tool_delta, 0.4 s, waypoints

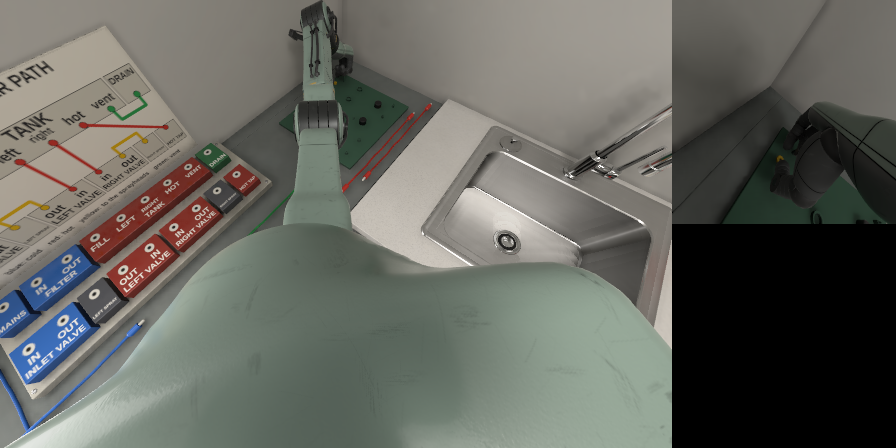R -2 551 836, 0 100 0, 53 0 85, 9, tips 22 36 129, 24 77 131, 8 52 89, -13 49 79. Base. Camera 1473, 0 91 41, 100 0 0

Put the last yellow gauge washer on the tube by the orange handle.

R501502511500500500501t500500500m500500500r500500499 B500500500
